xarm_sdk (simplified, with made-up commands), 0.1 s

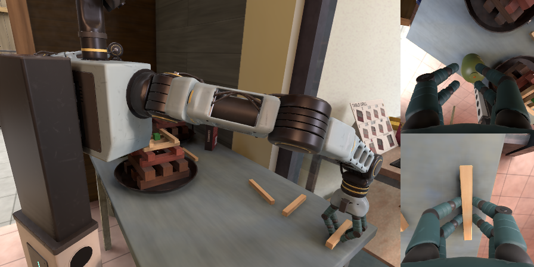R 340 -649 867, 0 0 -100, -34 -94 0, 11, tips 19 -14 130, 19 13 131, -19 14 131, -19 -14 131. L 401 361 1119, 0 0 -100, 26 -97 0, 27, tips 18 21 131, 19 -22 131, -19 -22 131, -19 22 131. Base. Camera -321 -558 1321, 81 49 -32, 53 -85 5
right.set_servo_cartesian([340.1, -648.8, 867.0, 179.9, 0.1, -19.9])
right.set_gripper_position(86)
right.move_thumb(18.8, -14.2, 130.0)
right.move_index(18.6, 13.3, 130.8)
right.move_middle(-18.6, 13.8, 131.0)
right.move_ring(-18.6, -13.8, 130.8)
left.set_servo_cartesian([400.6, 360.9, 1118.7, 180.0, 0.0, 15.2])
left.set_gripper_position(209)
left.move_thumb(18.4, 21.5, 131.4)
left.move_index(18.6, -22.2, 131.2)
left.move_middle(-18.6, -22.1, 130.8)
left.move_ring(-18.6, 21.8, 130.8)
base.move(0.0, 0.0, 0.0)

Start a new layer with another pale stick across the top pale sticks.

right.set_servo_cartesian([339.0, -634.9, 900.4, 179.9, 0.0, -19.9])
right.set_gripper_position(0)
right.move_thumb(18.8, 6.7, 118.9)
right.move_index(18.6, -19.7, 109.6)
right.move_middle(-18.6, -19.5, 109.4)
right.move_ring(-18.6, 19.4, 109.4)
left.set_servo_cartesian([400.4, 361.0, 1118.8, 180.0, 0.0, 15.2])
left.set_gripper_position(210)
left.move_index(18.6, -22.1, 131.1)
left.move_middle(-18.6, -22.5, 130.8)
left.move_ring(-18.6, 21.6, 130.8)
